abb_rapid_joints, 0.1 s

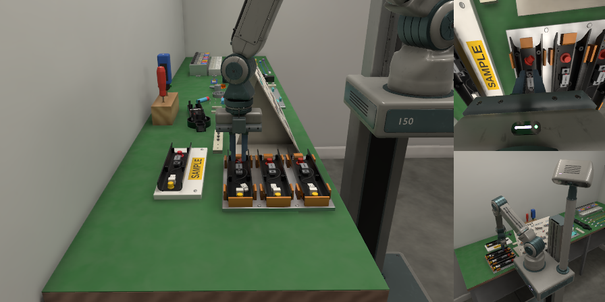R joints 69 48 -15 113 30 22 72, 132 -453 52, 0 0 -100, -1 100 0, 15. Torso joints 612. Base. Camera 995 -457 446, -91 -3 -40, -2 100 -1
MoveAbsJ [68.9,48.4,-14.8,113.1,30.4,22.1,72.0], vmax, fine, tool0;
g_MoveTo 15.0;
Set_torso [612.2];
Set_base [0.0,0.0,0.0];

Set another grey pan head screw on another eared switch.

MoveAbsJ [70.5,47.9,-16.4,110.5,29.1,25.4,71.1], vmax, fine, tool0;
